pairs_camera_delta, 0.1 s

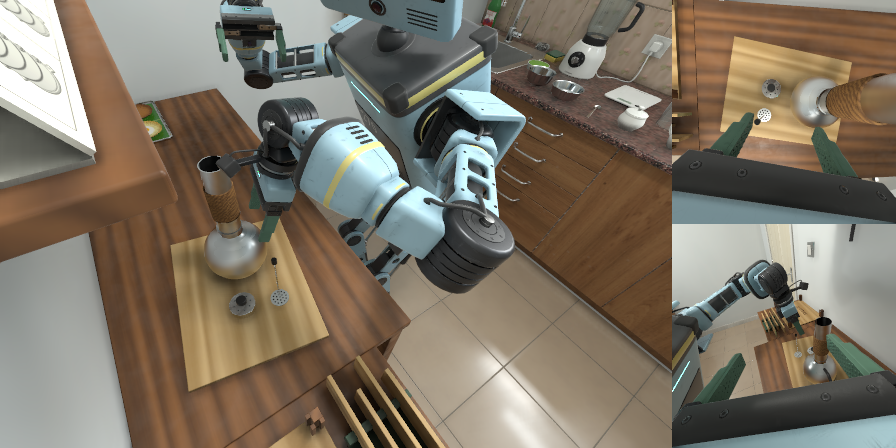R -173 -362 681, 25 90 -35, -95 14 -29, 110. L -147 -10 617, -36 70 62, -36 -71 60, 79. Base. Camera 713, 5 -66 -75

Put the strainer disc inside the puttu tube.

R: position x=+0 y=+0 z=+0 | L: position x=+18 y=+38 z=+0 rotation rx=+0.4 ry=-2.8 rz=-4.2 grip=-39 | base forward=+0 left=+0 turn_left=+0.0
